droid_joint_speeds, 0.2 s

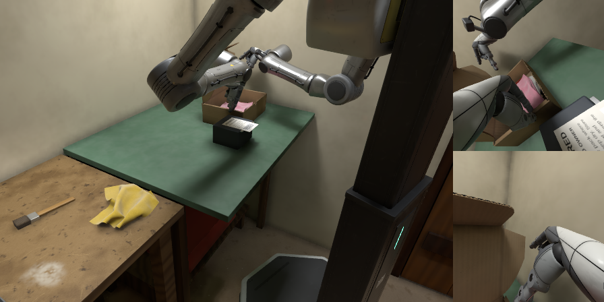R joints 12 -1 2 88 -20 -26 52, 726 -278 987, 66 24 -71, 70 -53 48, 72, tips 9 -10 133, 17 108 136, 6 47 80, -11 44 72. L joints 35 24 -69 100 27 -52 8, 535 -45 893, 14 5 -99, -37 93 -1, 0, tips 17 -41 134, 18 -59 135, 7 -48 71, -11 -46 63. Torso joints 915. Base. Camera -305 725 1350, 65 -58 -50, -65 -76 3

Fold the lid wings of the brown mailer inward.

[0.05, -0.02, 0.03, -0.13, -0.11, 0.10, 0.10, 0.30, 0.000, 0.000, 0.000, 0.000, 0.000, 0.000, 0.000, 0.000, 0.000, 0.000, 0.000, 0.000, 0.00, 0.00, 0.00, 0.00, 0.00, 0.00, 0.00, 1.00, 0.000, 0.000, 0.000, 0.000, 0.000, 0.000, 0.000, 0.000, 0.000, 0.000, 0.000, 0.000, 0.000, 0.000, 0.000, 0.00]
